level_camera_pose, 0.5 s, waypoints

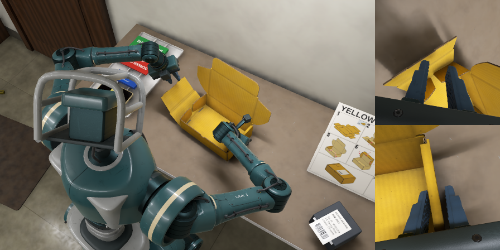R 167 1335 771, 42 85 33, 75 -12 -65, 22. L -100 1210 987, 33 93 17, 93 -35 11, 24. Base. Camera 1366, -3 84 54, 100 4 0
R542834443542585533575488435022 L475803497533593517593465511024 B500500500

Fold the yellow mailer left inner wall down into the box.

R542834443546582534574486434022 L471804503547586521588458476024
